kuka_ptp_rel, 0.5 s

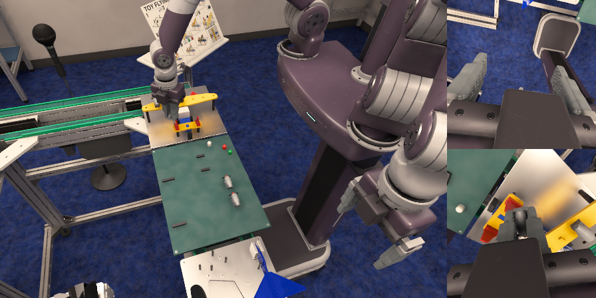R joints 3 41 24 87 0 28 -52, 479 -212 1037, -1 0 -100, 75 -66 -1, 18. L joints 48 -6 26 116 0 44 -48, 252 399 1234, 0 0 -100, 0 -100 0, 94. Torso joints 909. Base. Camera 563 522 1685, -23 -62 -75, -95 32 3

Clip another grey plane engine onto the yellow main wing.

R: PTP_REL {A1 6.44, A2 0.62, A3 -0.27, A4 -0.94, A5 -0.04, A6 0.27, A7 -26.78}
R: GRIP(11.9)
